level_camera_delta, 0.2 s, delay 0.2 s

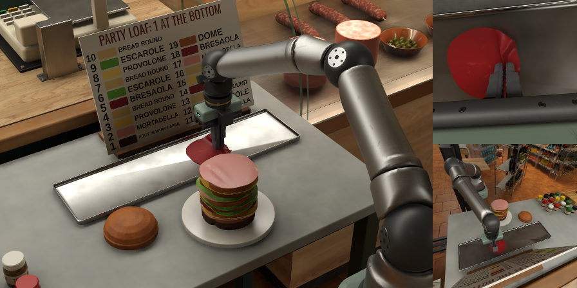R -5 1048 1490, 0 100 0, 85 0 53, 4. Camera 1070, -1 58 82, 100 1 0

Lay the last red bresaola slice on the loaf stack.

R499488500500500500501
